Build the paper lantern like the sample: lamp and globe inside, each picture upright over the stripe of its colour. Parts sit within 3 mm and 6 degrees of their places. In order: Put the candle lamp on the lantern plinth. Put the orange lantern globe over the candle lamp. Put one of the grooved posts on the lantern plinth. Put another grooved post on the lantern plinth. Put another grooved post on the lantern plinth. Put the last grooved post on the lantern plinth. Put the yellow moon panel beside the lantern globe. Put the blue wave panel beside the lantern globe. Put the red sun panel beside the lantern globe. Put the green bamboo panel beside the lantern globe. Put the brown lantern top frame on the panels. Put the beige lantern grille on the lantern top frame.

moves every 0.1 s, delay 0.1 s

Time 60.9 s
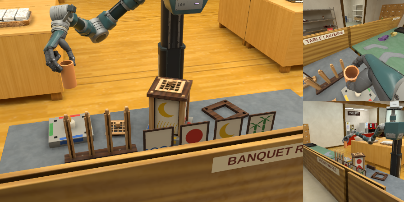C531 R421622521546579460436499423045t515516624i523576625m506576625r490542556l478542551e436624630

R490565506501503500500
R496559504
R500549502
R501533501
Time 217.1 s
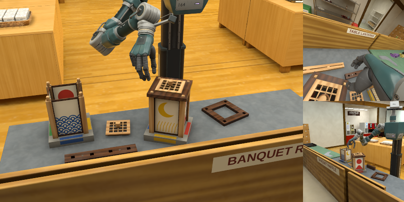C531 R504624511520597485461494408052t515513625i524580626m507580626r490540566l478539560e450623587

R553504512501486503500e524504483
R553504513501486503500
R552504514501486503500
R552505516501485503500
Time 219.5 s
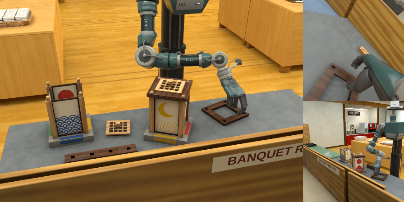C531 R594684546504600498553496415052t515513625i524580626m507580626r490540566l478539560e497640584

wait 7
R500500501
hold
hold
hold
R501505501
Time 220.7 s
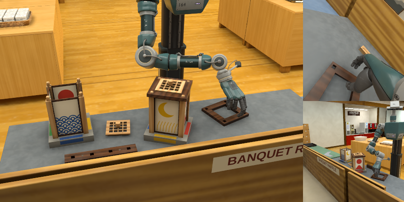C531 R594686546504600498553496415052t515513625i524580626m507580626r490540566l478539560e497641585

R502510501500500501500t500502500i500499500m500499500
R503514502m500498500
R503516502t500504500i500497500m500497500
R502515502t500505500i500494500m500494500
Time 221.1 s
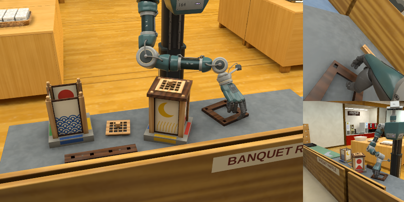C531 R594691546503600498553496415049t515515625i524580626m507579626r490540566l478539560e498641586

R501511501i500494500m500494500
R501506501t500504500i500493500m500494500
Rt500504500i500493500m500494500
Rt500504500i500493500m500494500
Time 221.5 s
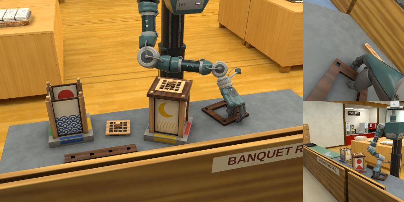C531 R595695546503600498553496415038t514519625i524572626m507572626r490540566l478539560e499642587

Rt501505500i500493500m500494500
Rt501506500i500492500m500494500
Rt501506500i500492500m500494500
Rt500502499i500498499m500494499
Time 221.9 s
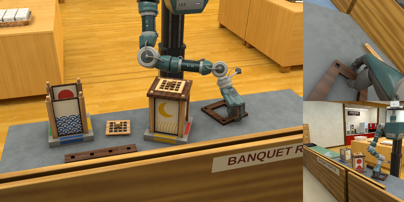C531 R595695546503600498553496415029t515521625i524565626m507565626r490540566l478539560e499642587

Rt501507498i499495498m500497498
Rt501517496i498491497m499494497r500500498l501501498
Rt502526494i498488496m499491496r500500497
Rt503527493i498487496m499490496l501500497
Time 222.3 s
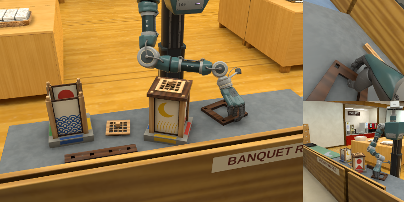C531 R595695546503600498553496415026t514521624i524563626m506563625r490540565l479539559e499642587

Rr500500497l501500497
Rt503525493r500500497
R500497500r500500497l500500498
R500491500r500500497l500500498
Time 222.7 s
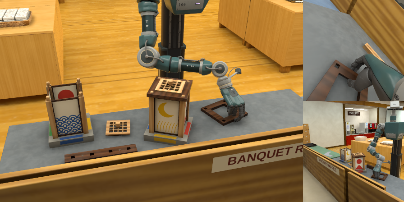C531 R595695546503600498553497415025t514523624i524563626m506563625r490540561l479539556e499642587

R500483501
R500478501r500501497l500501498e499495492
R501479501500500501500
R501485501
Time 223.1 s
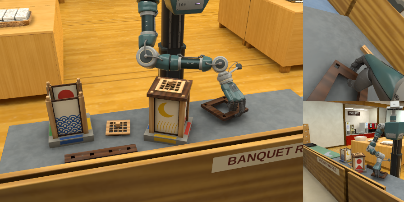C531 R595688546503600497553496415025t514522624i524563626m506563625r490540558l479540553e498641586

R501493501r499501498l500501498
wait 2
Rr500502499l500501499
R501499501
R501494501
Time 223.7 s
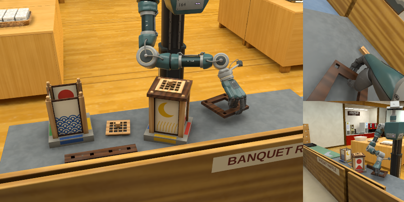C531 R595685546503600498553497415025t514522624i524563626m506563625r490542556l478541551e498640584

R500487501
R499477501500501500500
R499466500
R497456497501502500500e501491486
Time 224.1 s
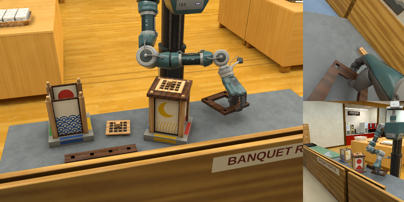C531 R594680546503600498552496415025t514522624i524563626m506563625r490543556l478542551e498640583

R494449495501503500500e502488483
R490447493500504501500e502488483
R487448491500505501500e502487483
R482451487500507500500
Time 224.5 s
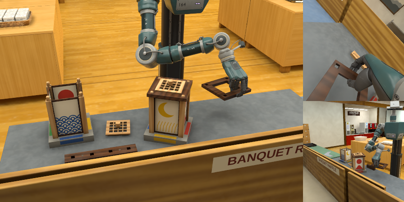C531 R592659543503600498549496413025t514522624i524563626m506563625r490543556l478542551e498635577

R477453484500509500500
R471458482501510501500
R467463480501511501500
R462470478500513500500
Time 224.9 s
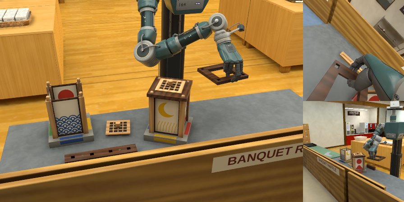C531 R581640537503600498538497408025t514522624i524563626m506563625r490543556l478542551e497630571

R459476477500514500500e480489491
R456481477500514501500e476490493
R454485478500514501500e475492496
R452489479500515501500e473494500
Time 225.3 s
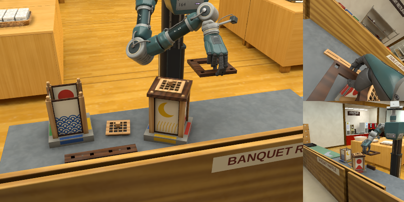C531 R563629527502600497519497402025t514522624i524563626m506563625r490543556l478542551e489626568

R451492480500515501500e472494502
R451493482500514500500
R450493483500514500500
R449492485500515501500
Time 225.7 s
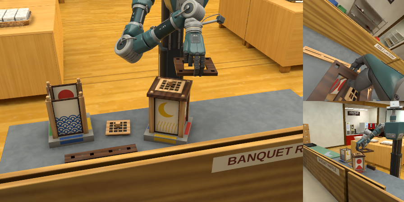C531 R542625518502600497498497400025t514522624i524563626m506563625r490543556l478542551e477623569

R449493486500515501500
R449493488500514500500
R448492489500514500500e471491509
R448492491500514501500e471490509
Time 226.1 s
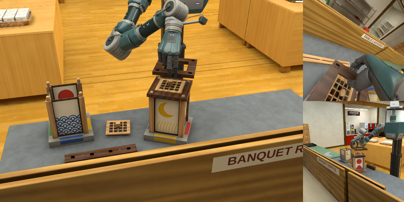C531 R519622511501600496476497403025t514522624i524563626m506563625r490543556l478542551e465621572

R448492492500514501500e473490510
R448493494500514501500
R447493495500514500500
R447492496500514500500
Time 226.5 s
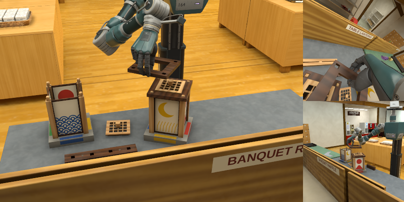C531 R496619507500600496457497410025t514522624i524563626m506563625r490543556l478542551e454617577

R447492498500514501500
R447493500500514501500
R447493502500514501500
R446492503500514500500
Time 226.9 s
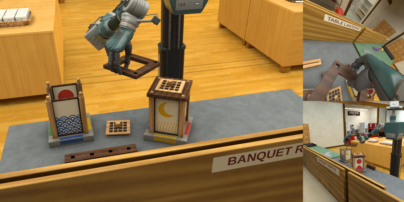C531 R473617506499600496439497421025t514522624i524563626m506563625r490543556l478542551e444613583

R446492505500514500500e479487516
R447493507500514501500
R448492508500514501500
R448492509500514501500
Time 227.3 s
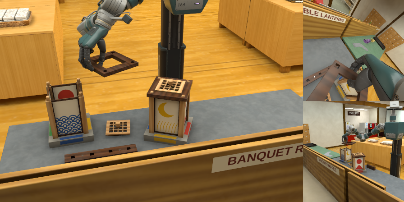C531 R449614507499600497424497435025t514522624i524563626m506563625r490543556l478542551e436608590

R448493510500514500500
R448494513500514500500
R448497515500514501500
R451507515500514501500
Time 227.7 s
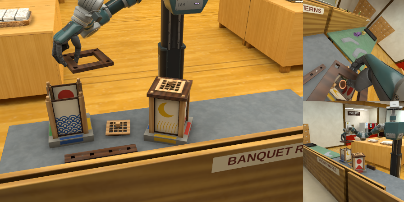C531 R426611511498600497412497452025t514522624i524563626m506563625r490543556l478542551e430604596

R455518515500513501500
R465532514500510501500
R475541511500507501500
R487542507500504500500
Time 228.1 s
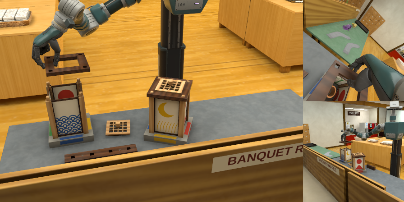C531 R406619517497600497405496469025t514522624i524563626m506563625r490543556l478542551e429607602

R495536504500502500500e505513510
R499526503e503508507
R501516502
R501506501
